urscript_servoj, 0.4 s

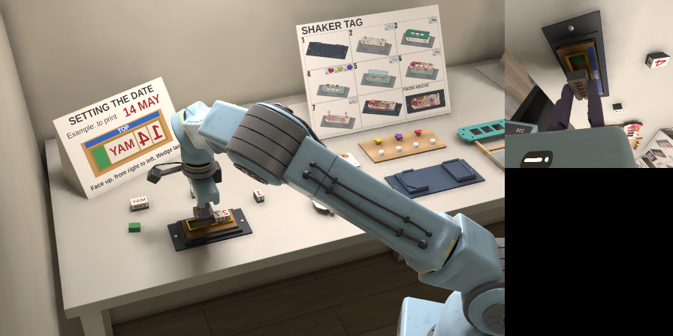R joints -3 59 -47 82 27 71 73, 615 -224 68, 0 1 -100, 55 -83 -1, 23. Torso joints 502. Base. Camera 262 666 885, 21 -77 -60, -97 -26 0
servoj([-0.0584, 1.0227, -0.8167, 1.4374, 0.4717, 1.2310, 1.2777])
rq_move(174)
set_torso([0.502])
set_base([0.000, 0.000, 0.0000])

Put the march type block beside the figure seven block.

servoj([-0.0626, 1.0390, -0.8184, 1.4323, 0.4664, 1.2237, 1.2821])
rq_move(208)
set_base([0.000, 0.000, 0.0002])
